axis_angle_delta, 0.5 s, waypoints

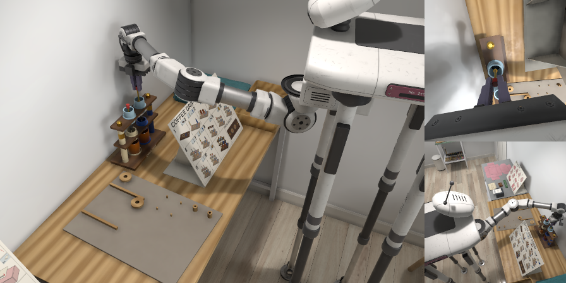R 876 -120 295, 0 0 -100, -100 9 0, 12. Base. Camera 229 1088 1126, 20 -74 -64, -96 -28 1

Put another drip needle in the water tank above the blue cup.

position: -0.1 0.0 -3.8; rotation: -0.81 -0.59 -0.03 0.1; gripper: 0.0
base: 0.0 0.0 0.0
